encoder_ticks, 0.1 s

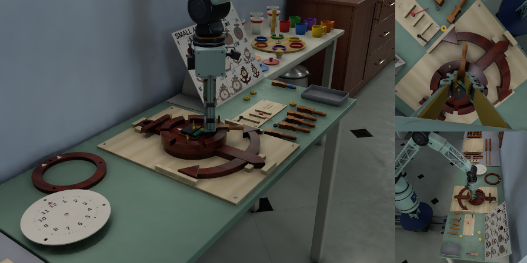R joints 4 43 94 0 43 -43, 858 -65 72, 0 0 -100, -62 78 0, 23. Torso joints 38. Base. Camera 175 898 657, 53 -71 -46, -80 -60 -1
2098,2536,3116,2046,2541,1563,23,38,0,0,2048

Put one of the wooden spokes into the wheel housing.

2098,2540,3118,2046,2534,1563,0,38,0,0,2048
